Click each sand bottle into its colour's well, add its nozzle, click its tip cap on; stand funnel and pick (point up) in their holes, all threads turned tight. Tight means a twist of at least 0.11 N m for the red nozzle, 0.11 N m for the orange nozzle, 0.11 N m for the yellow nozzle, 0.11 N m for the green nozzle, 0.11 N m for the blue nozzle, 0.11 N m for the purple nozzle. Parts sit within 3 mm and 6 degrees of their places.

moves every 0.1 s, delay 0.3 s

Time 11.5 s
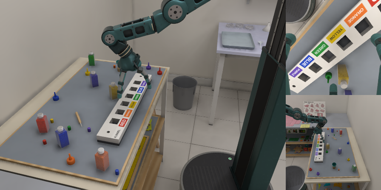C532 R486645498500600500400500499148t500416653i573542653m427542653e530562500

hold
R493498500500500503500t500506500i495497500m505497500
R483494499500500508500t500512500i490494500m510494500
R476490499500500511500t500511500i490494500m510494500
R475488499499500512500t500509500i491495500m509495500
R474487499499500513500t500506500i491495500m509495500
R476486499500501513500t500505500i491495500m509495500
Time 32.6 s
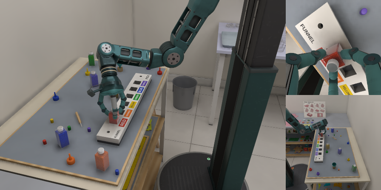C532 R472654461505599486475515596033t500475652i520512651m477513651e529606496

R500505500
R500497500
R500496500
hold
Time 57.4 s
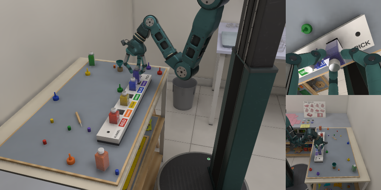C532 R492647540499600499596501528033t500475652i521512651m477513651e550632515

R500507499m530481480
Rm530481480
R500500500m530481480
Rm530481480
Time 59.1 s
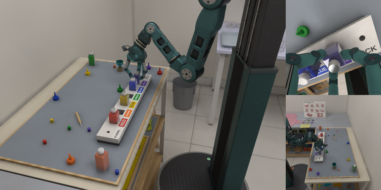C532 R493654540497600499596503528033t500475652i520512650m478513651e554633512

hold
hold
R500499500t500514494i484491492m517490492
R500497500t500500499i499500500m501500500
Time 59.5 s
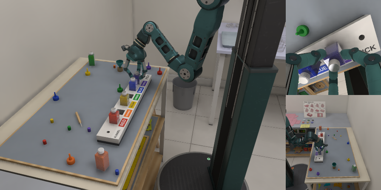C532 R493654541499600499596501528033t500475652i520512651m477513651e553633512

R499488501t500499500i501500500m499500500
R496477500500499501500t500499500i501501500m499501500
R483467494500494502500t500499500i501501499m499500499
R469466486501487501500t500497500i503501500m499501499
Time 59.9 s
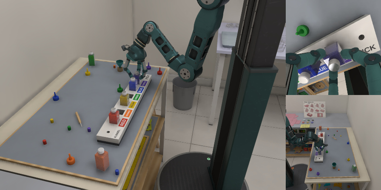C532 R492652541499600499596501528037t500473652i522513652m475514652e553632513

R456477473501479500500t500492500i507504500m495503500
R449492463501474499500i507504501m495503501
R449501454501471498500
R452502448501471499500i503502501
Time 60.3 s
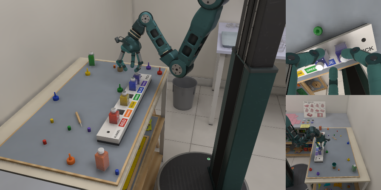C532 R481640535497600500590502544043t500470652i524514651m473515651e540628518

R458502443501472500500
R463503441501473500500
R468503438500474500500
R473503435500474500500
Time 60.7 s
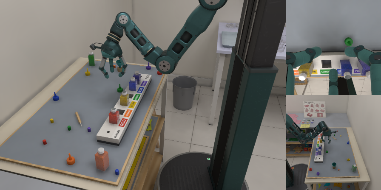C532 R462640515499600502565499576052t500465652i530517652m470517652e524622513

R479503433500475500500
R484503432500476500500
R490502431499476500500
R495502431499477500500
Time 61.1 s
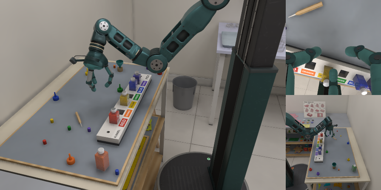C532 R449642485500600503529497596053t500465652i530517652m470517652e514616503

R500502431499478500500
R505501430499478500500
R511501431499478500500
R515501433499478500500
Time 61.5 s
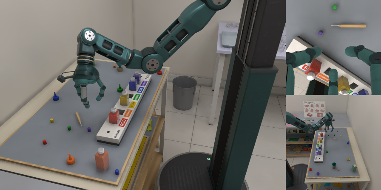C532 R447642460500600502501498600053t500465652i530517652m470517652e507609489

R520500434499479500500
R524500435498479500500
R528501438498480500500
R529502443499481500500
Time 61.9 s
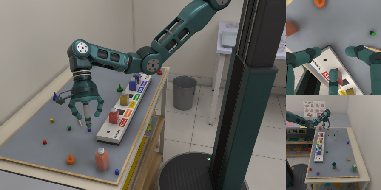C532 R453643431499600502470498595053t500465652i530517652m470517652e506603474

R522508461499487500500
R513513480499493499500
R504510494
hold
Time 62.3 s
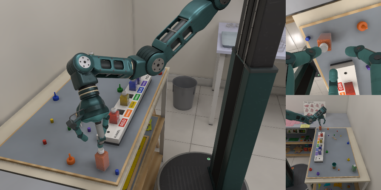C532 R464644409499600501446499584053t500465652i530517652m470517652e508597461

R499500501
hold
R500503500t500501500i499499500m501499500
R500514500t500505499i493496498m508496498
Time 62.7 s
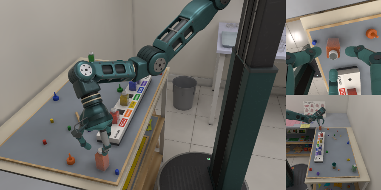C532 R465647407500600500445500583053t500465652i530517652m470517652e509597460

R500526501500501500500t500501500i499499500m501499500
R501525502t500506499i492495498m508495498
R500515501500501501500t500498501i503502501m497502501
R500506500t500498501
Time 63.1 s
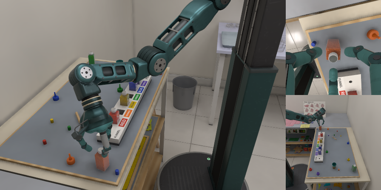C532 R466654407500600500445500584045t500468652i527515652m474515652e509597461

hold
hold
hold
Rt500503500i498499500m502499500
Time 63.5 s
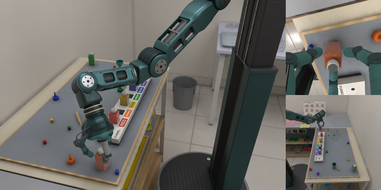C532 R466656407499600500446500584049t500467652i529517652m472516652e510598461

R500501500t500505500i496498500m504498500
Rt500505500
Rt500505500i496498500m504498500
Rt500505500i496498500m504498500
R500498500t500501500i496498500m504498500
R500490500i501500500m501499500
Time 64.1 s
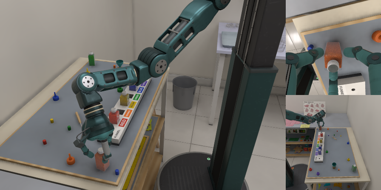C532 R466657407499600500446500584042t500471653i526515652m475515652e510598461

R500480500t500511496i488493495m512493495
R499463499500500499500t500522491i476486487m524486487
R498450500500501499500t500528486i467481479m532482479
R494446508500505500500
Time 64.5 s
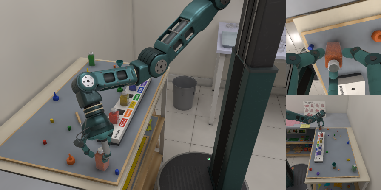C532 R465654407499600500446500584039t500472653i525514653m477514653e510598461

R492453521502510501500i469482480m529483481
R488466537503517502500
R487478548503523502500
R489488556503528502500
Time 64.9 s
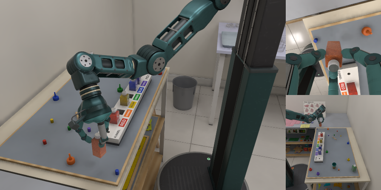C532 R463633411499600500452499588032t500476652i522513652m480512651e507596462

R492493557502529502500
R497496556501530501500
R502497555500530501500
R507499553499530502500
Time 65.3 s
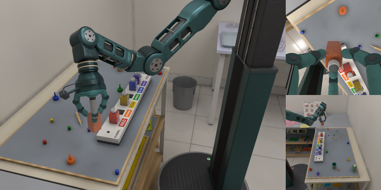C532 R459627429497600504482495598032t500476652i522513652m480512651e508604472

R511500552498530502500
R515501550497530501500
R519503548496530501500
R523509544496529501500
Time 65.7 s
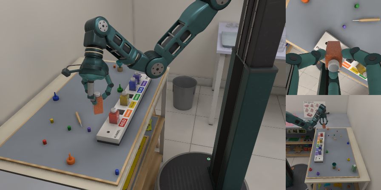C532 R460626452497600504524497597032t500476652i522513652m480512651e513614484

R526517540496527500500
R522531528499518498500
R517543516502508496500
R509541506
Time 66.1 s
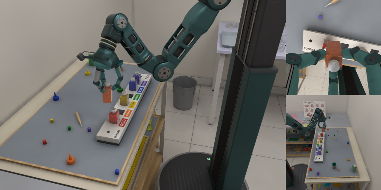C532 R469628471496600499562504578032t500476652i522513652m480512651e525623495

R504529502
R501514501
Ri470481480
Ri470481480
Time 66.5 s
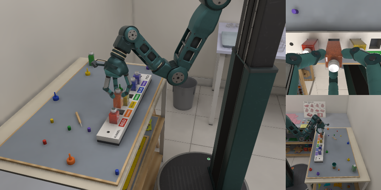C532 R475644477500600500571500570033t500476652i522513652m480512651e538629497

Ri470481480
Ri470481480
Ri470481480
R500500499500500499500i470480480
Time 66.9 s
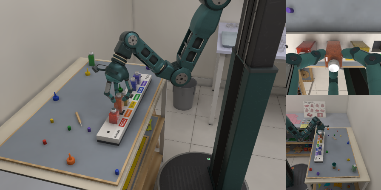C532 R475646477499600500571500571033t500476652i523513652m480512651e539630498

R500501499499501497500i470480480m528484482
R499502499499502497500i470480480
R499502499i470480480
R500505499i470480480
R501508500i470480480
R501508500i470480480
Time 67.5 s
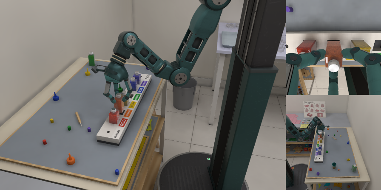C532 R475647477503600499572499569033t500476652i523513652m480512651e538629498

Ri470480480
Ri470480480
R500500500i470480480
Ri470480480
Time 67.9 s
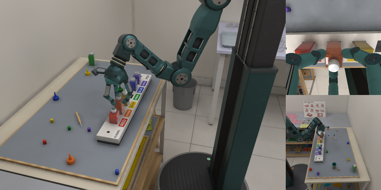C532 R475650477503600499572499569033t500476652i523513652m480512651e539630498

R500504501i470480480
R500511501i470480480
R500515501i470480479
R500514500i470479479
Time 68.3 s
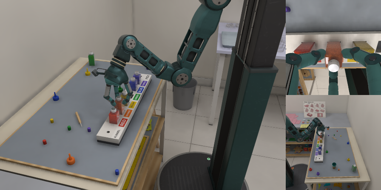C532 R475650477502600499572499569033t500475652i523513652m480512651e540630498

R500512500i470479480
R500516500i470479480
R500518501i469482481m529484482
hold
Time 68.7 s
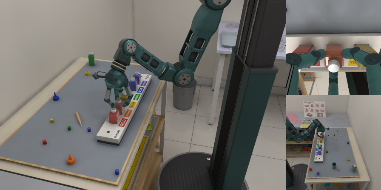C532 R475654477501600499572500569032t500476652i523513651m480512650e542631498

R499511501
R499501501
R499497500500500498500
R499497500
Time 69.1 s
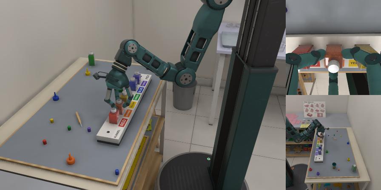C532 R475654477501600499572500569032t500475652i522513651m480511650e543631498

hold
hold
R499499500t500514494i483490492m516491492
R499498500t500500499i499500500m501500500
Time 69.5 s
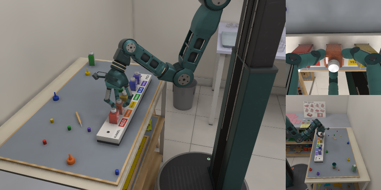C532 R475654477503600499572499570033t500475652i523513651m480512651e542631498

R499488500t500499500i501500500m499500500
R496477501t500499500i501501500m499501500
R484467507498500502500t500499499i501500499m499501499
R471466516496500503500t500497500i502501500m497502500
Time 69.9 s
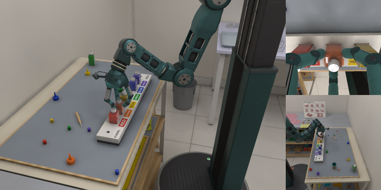C532 R475652477503600499572499569037t500473652i524514652m478513652e541630498

R458474527494501506500t500494500i504503500m494504500
R449484536492502508500t500494501m494503501
R447490544491503509500
R450491548492504510500i502501501m498501501
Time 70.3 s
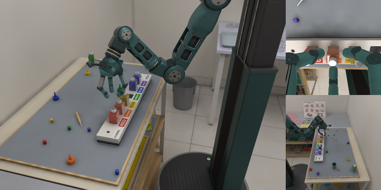C532 R464640483497600494572506569042t500470652i526515652m475514651e529626500

R455490552492506511500
R459489555493507512500m499501500
R464488559493508512500
R469488561494509512500
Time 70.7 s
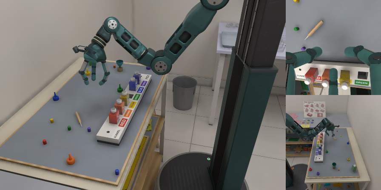C532 R443635502484597482574524563050t500466652i529517653m471517652e520620512

R474488562494510512500
R479487564495511511500
R483486566496512511500
R487486566496512511500
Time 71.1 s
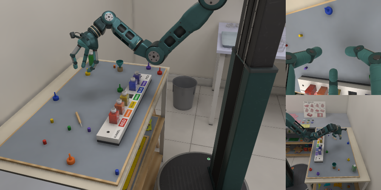C532 R429630526466591476575542550051t500466652i530517653m471517652e516614525

R493487566496512510500
R497487567497513510500
R501487568498514510500
R504487568498514509500
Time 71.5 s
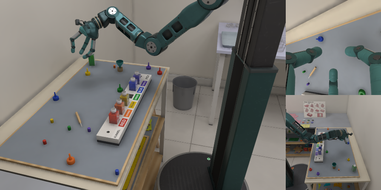C532 R423624554449583477575556534051t500466652i530517653m471517652e517609537

R509488567498515508500
R513488567498515508500
R517490565499515507500
R518490561499514507500
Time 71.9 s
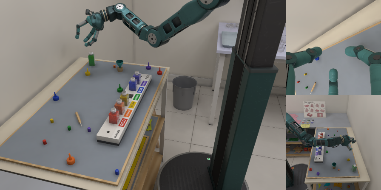C532 R425618586434574488572568515051t500466652i530517653m471517652e520604548

R516492548499511505500
R513495532500508503500
R506498515
R502500504500502501500
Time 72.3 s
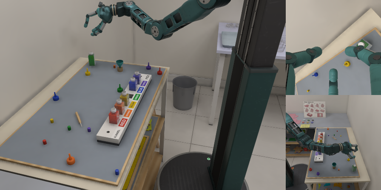C532 R431615607427568498568573502051t500466652i530517653m471517652e524599557

hold
hold
hold
R500504500e500503500
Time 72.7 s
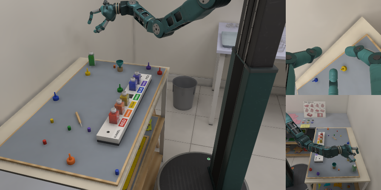C532 R432614611425567501567575499051t500466652i530517653m471517652e526599558

R500510500e500510500
R500518500e500518500
R499524500e500522500
R499529500e500524499
R500526500e500523499
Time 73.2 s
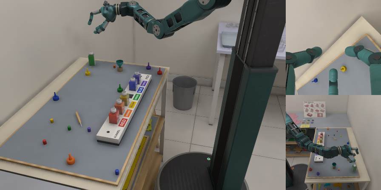C532 R432617611425567501567575499051t500466652i530517653m471517652e526602558

R501523499e500522500
R500520500e500521500
R500521500e500522500
R500522500e500523500
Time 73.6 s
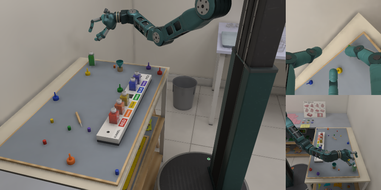C532 R432628612425567501567575499051t500466652i530517653m471517652e526612558

R500522500e500523500
R500522500e500522500
R500521500e500522500
R500517499e500522500
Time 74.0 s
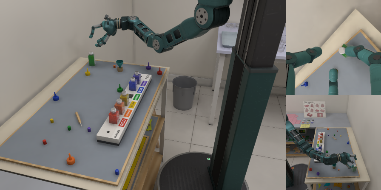C532 R432637611426567501567574499051t500466652i530517653m471517652e526621558

R500511500e499516500
hold
R500499500
hold
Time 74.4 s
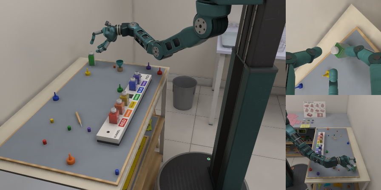C532 R432645611426567501567574499051t500466652i530517653m471517652e525630558

hold
hold
R493508498
R486514497
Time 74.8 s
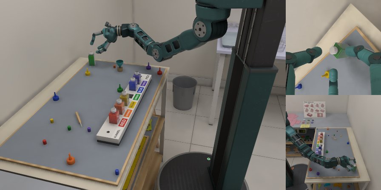C532 R432645611425567501567575499051t500466652i530517653m471517652e525630558

R481518498
R479519500
R482517500
R487512500
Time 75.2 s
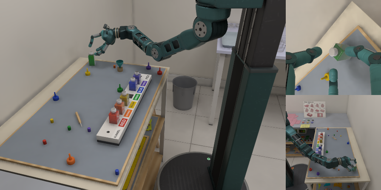C532 R428650611426567501567574499051t500466652i530517653m471517652e523628558

R493506500
hold
hold
hold
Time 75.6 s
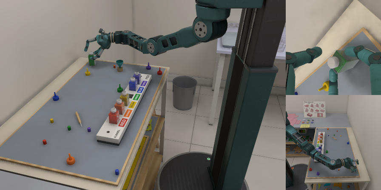C532 R422655611425567501567575499051t500466652i530517653m471517652e518621560

Ri491495500m509495500
Ri490494502m509495502
Ri489494501m510494502
Ri489493500m511494501
Ri487493499m511494500
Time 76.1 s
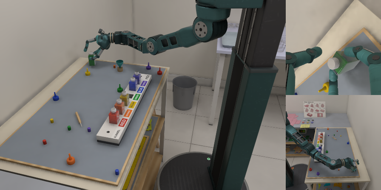C532 R422655611426567501567575499043t500466652i525514654m476514653e518621560

Ri486492497m513493498
Ri486492496m515492496
hold
hold
